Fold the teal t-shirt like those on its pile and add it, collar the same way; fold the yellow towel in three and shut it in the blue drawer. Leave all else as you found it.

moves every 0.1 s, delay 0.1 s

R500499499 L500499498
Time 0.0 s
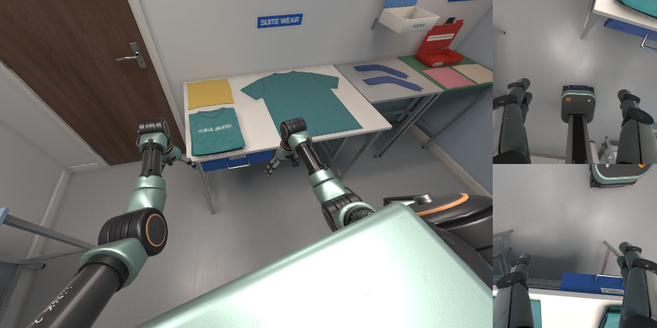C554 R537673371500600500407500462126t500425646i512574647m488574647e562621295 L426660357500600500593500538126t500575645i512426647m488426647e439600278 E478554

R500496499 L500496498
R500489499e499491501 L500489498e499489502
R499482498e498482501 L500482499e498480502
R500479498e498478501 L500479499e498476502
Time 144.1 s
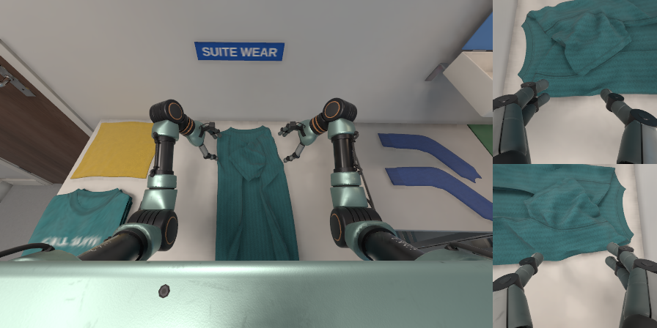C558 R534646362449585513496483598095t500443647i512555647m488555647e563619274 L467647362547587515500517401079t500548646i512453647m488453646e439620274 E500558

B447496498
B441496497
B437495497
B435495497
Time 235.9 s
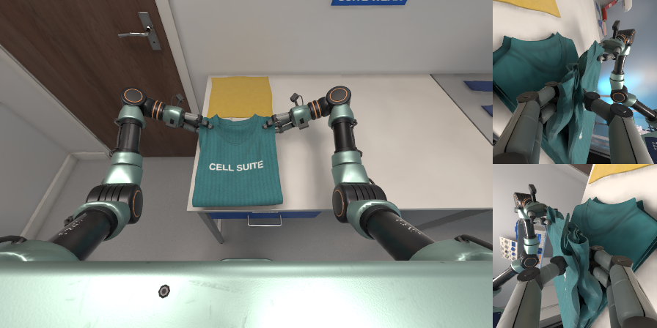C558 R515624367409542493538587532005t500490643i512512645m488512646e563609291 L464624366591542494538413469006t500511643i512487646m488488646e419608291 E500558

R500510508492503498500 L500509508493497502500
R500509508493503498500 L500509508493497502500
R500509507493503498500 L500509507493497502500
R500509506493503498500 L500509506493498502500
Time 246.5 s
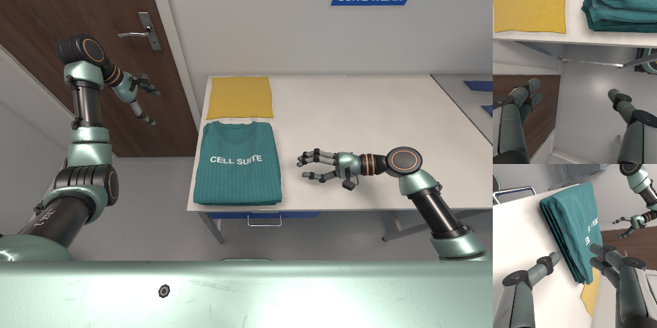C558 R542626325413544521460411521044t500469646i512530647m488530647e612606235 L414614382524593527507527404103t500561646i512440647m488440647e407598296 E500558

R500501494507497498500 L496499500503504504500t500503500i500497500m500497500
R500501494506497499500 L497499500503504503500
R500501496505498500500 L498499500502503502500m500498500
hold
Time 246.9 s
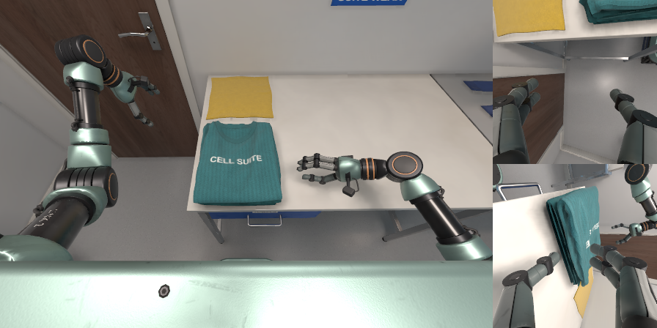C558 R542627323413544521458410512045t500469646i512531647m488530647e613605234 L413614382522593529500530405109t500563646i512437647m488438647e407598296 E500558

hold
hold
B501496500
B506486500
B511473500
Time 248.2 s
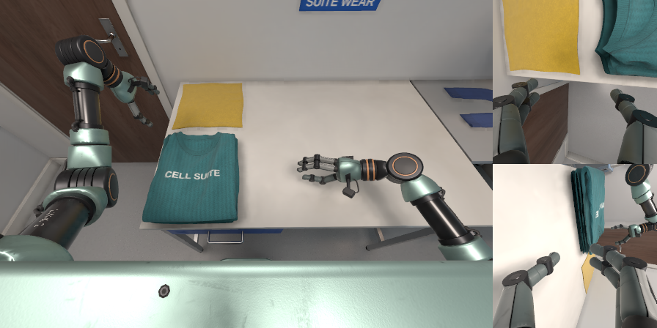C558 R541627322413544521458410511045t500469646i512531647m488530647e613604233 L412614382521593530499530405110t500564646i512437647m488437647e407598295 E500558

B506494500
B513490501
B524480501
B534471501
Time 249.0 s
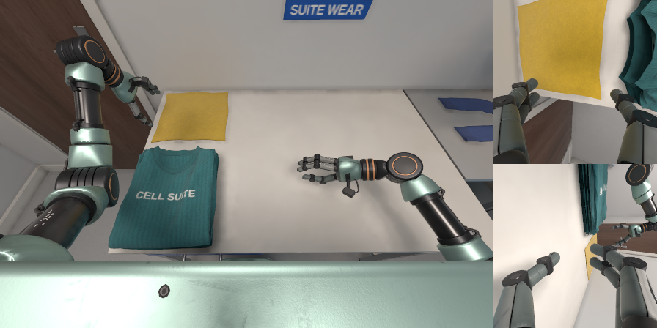C558 R542627323413544522458410511045t500469646i512531647m488530647e616605236 L412615383521593530499530405110t500564646i512437647m488437647e409598298 E500558

B543463502
B539467502
B532472501
B523480501
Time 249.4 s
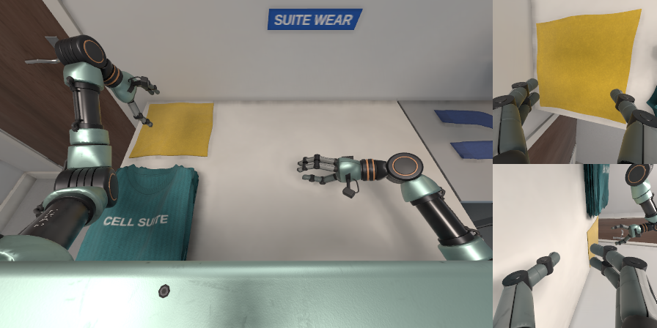C558 R542627322413544521458410511045t500469646i512531647m488530647e614604234 L412614382521593530499530405110t500564646i512437647m488437647e408598296 E500558

B513489501
hold
hold
hold
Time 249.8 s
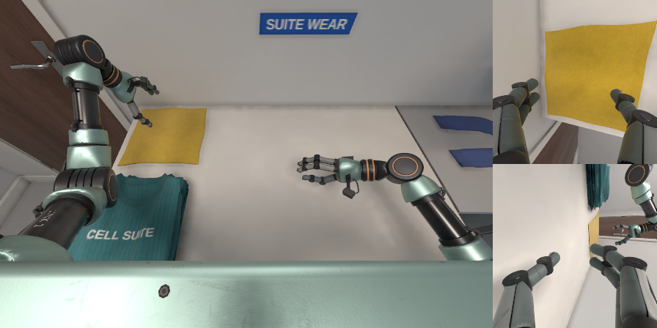C558 R541627322413544521458410511045t500469646i512531647m488530647e613604232 L412614382521593529499530405110t500564646i512437647m488437647e406598294 E500558

hold
hold
hold
hold
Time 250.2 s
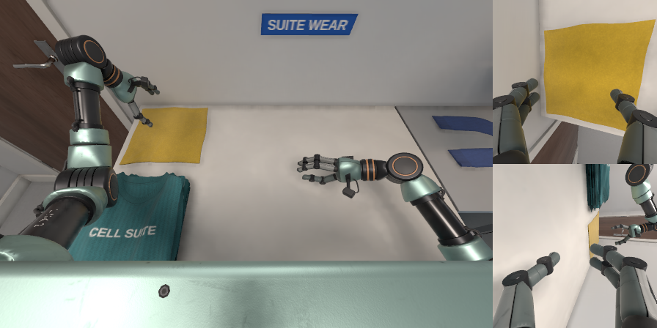C558 R542627323413544521457410511045t500469646i512531647m488530647e613605233 L412615382521593530499530405110t500564646i512437647m488437647e407598296 E500558

hold
hold
hold
L500503500499500500500
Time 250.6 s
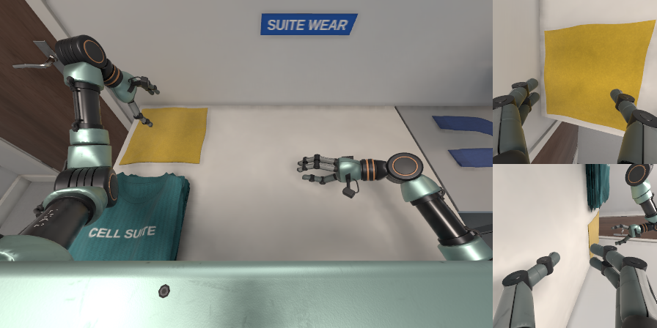C558 R542627323413544522457410511045t500469646i512531647m488530647e614605233 L412614382521593530499531405110t500564646i512437647m488437647e407598296 E500558

L500506500498500501500
L500509499497500501500
L500511499497500501500
L500514499496500501500
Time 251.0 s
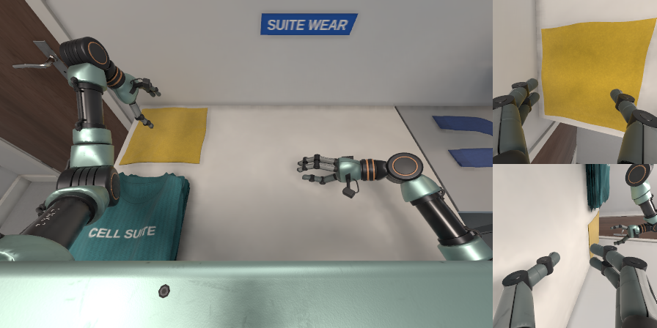C558 R542627323413544521457410511045t500469646i512531647m488530647e614605233 L412617383520594527499528404110t500564646i512437647m488437647e408598296 E500558

L500516500495500501500
L500516500495500501500
L501517500495500501500
L500518500495500502500
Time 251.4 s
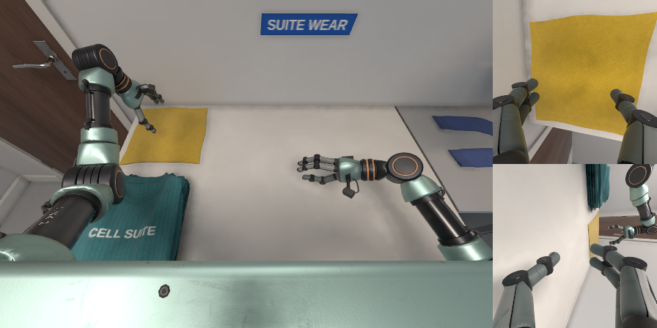C558 R542627323413544522457410511045t500469646i512531647m488530647e614605233 L413624383519596520499521402110t500564646i512437647m488437647e411598298 E500558

L500519500495499502500
L500519500495499502500
L500518499495500501500
L501517500495500501500
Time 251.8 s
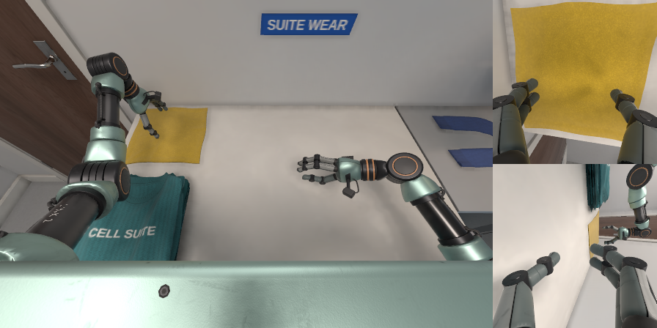C558 R542627323413544522457410511045t500469646i512531647m488530647e614605233 L413633383517598512499513401110t500564646i512437647m488437647e414597300 E500558

L500516500496500501500
L500514500496500501500
L500512500497500501500
L500510499497500501500
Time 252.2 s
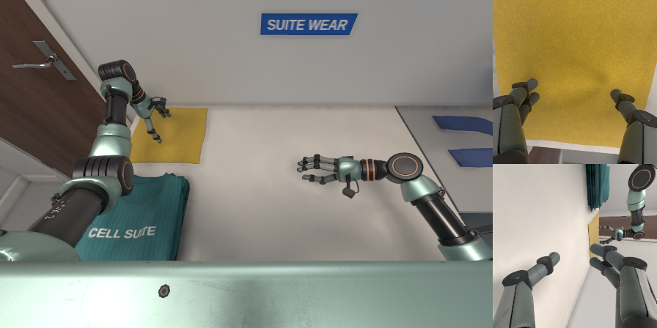C558 R542627323413544522457410511045t500469646i512531647m488530647e614605233 L413640383515599505499506400110t500564646i512437647m488437647e416595302 E500558

L500508498498500501500
L500503499499500501500
hold
hold
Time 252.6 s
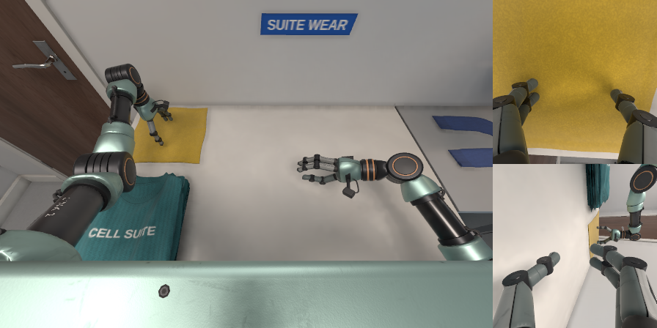C558 R542627323413544521457410511045t500469646i512531647m488530647e614604233 L413644383514599502499502400110t500564646i512437647m488437647e418593303 E500558

hold
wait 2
L499499500
hold
hold
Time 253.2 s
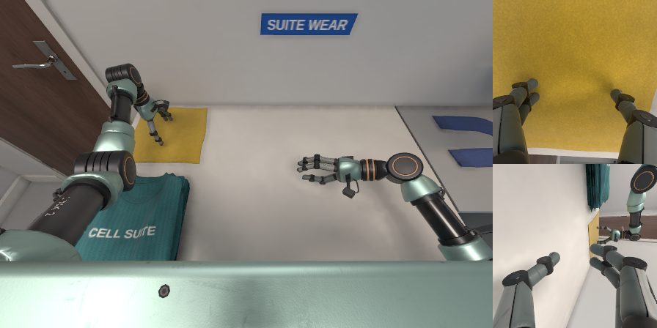C558 R542627323413544521457410511045t500469646i512531647m488530647e614604233 L413644383514599502499502400110t500564646i512437647m488437647e418593304 E500558

hold
L500500498
L500502498
L500504498
L500504499
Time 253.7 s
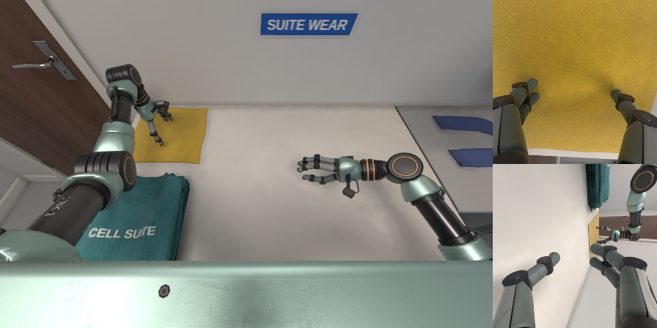C558 R542627323413544521457410511045t500469646i512531647m488530647e614604233 L413645383514599502499502400110t500564646i512437647m488437647e418593303 E500558

L500504499
L500503499
L500504498
L500504498
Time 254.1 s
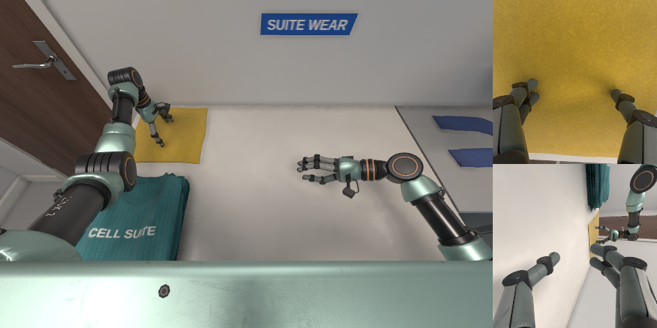C558 R542627323413544521457410511045t500469646i512531647m488530647e614604233 L413647383514599502499502400110t500564646i512437647m488437647e418593303 E500558

L500504498
L500499499
Lt500501500
hold
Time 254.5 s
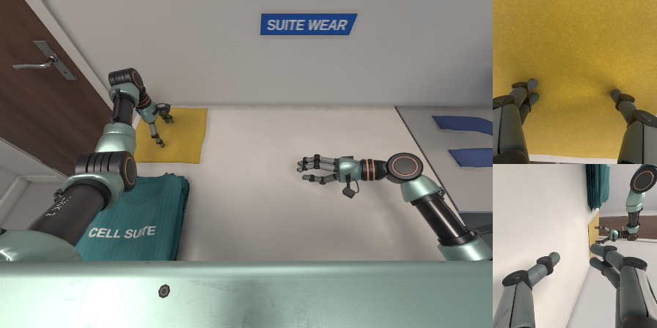C558 R542627323413544522457410511045t500469646i512531647m488530647e614605233 L413647383514599502499502400110t500564646i512437647m488437647e418593304 E500558

hold
hold
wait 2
L503500498501499499500t500500499
L508500498501499498500
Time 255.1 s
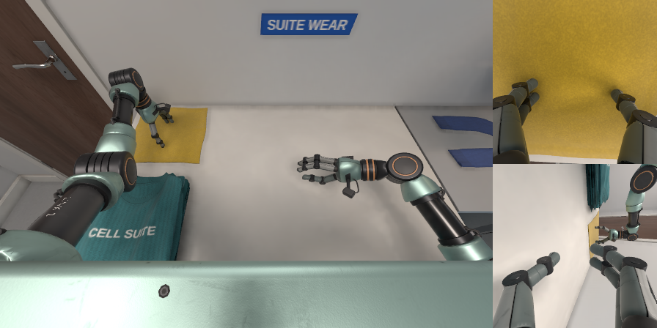C558 R542627323413544521457410511045t500469646i512531647m488530647e614605233 L413648383514599502499502400110t500564646i512437647m488437647e418594303 E500558

L513501498501500497500
L516500499501500497500
L519500499500500497500
L521500498500500496500
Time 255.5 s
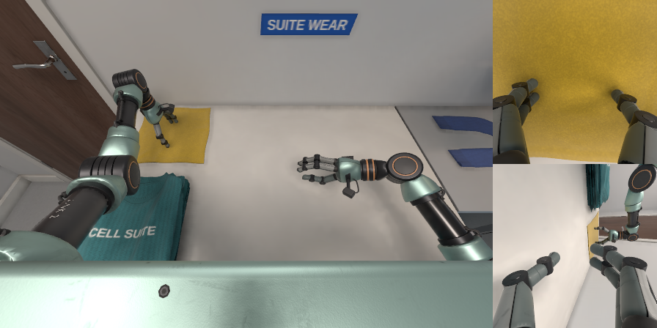C558 R542627323413544521457410511045t500469646i512531647m488530647e614605233 L419648383518598503499503400110t500564645i512437647m488437647e419595302 E500558

L523500498501500496500t500500501
L525500498501500496500
L527499498501500495500t500499501
L527499497500500495500
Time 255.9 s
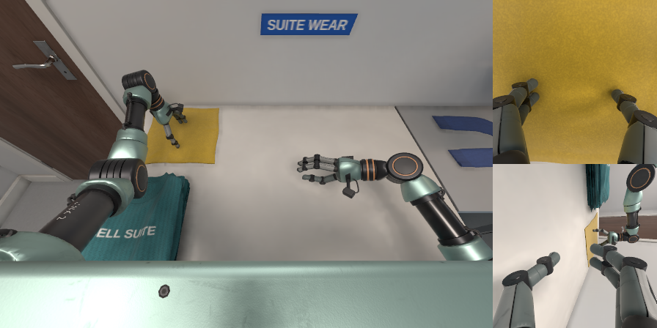C558 R542627323413544522457410511045t500469646i512531647m488530647e614605233 L429648382523597503499503400111t500565645i512437647m488437647e423598302 E500558

L529499497500500495500
L529498498501500495500
L530498498501501494500
L530497498501500494500
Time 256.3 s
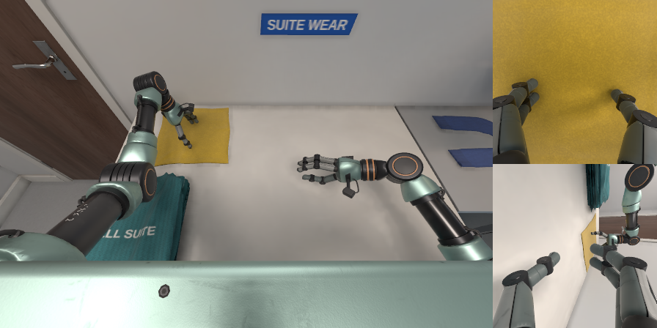C558 R542627323413544521457410511045t500469646i512531647m488530647e614605233 L443647381531595503499504400110t500564646i512437647m488437647e429601300 E500558

L531498498501500494500
L530499498501500495500
L530500497501500495500
L529501497500500495500
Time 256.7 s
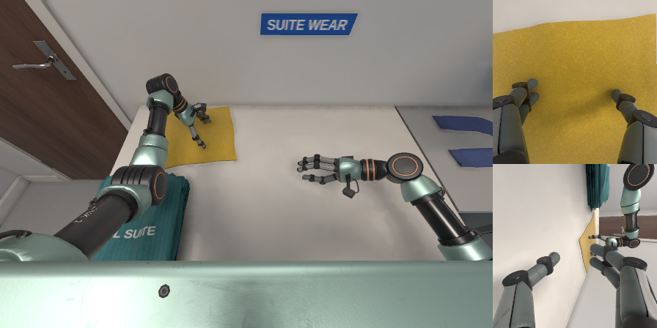C558 R542627323413544521457410511045t500469646i512531647m488530647e614605233 L455647381538593504500505400110t500564646i512437647m488437647e433602299 E500558

L530502498500501494500
L529501499501501495500
L527501498501500495500
L524498497501500495500
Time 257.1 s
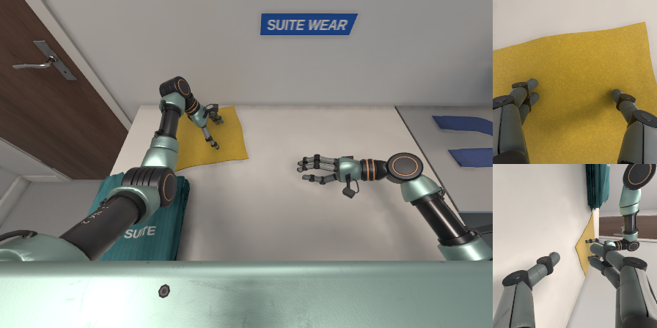C558 R542627323413544521457410511045t500469646i512531647m488530647e614605233 L468647380545589504499505400110t500564646i512437647m488437647e439603299 E500558

L522496497501500496500
L520496498501500496500
L518496498501500496500
L516497498500500497500
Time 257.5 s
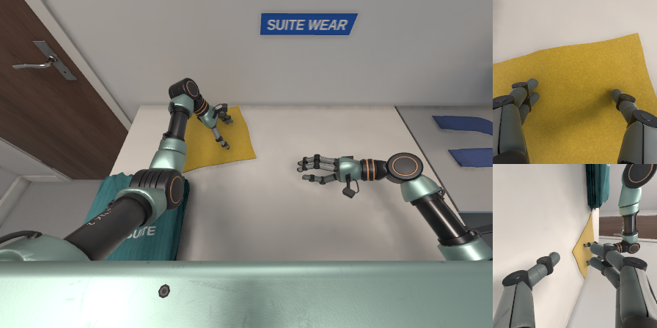C558 R542627323413544521457410511045t500469646i512531647m488530647e613605233 L478646380550586505499506400110t500564646i512437647m488437647e443603298 E500558

L514499499500500498500
L512500499500500498500
L508500499
hold
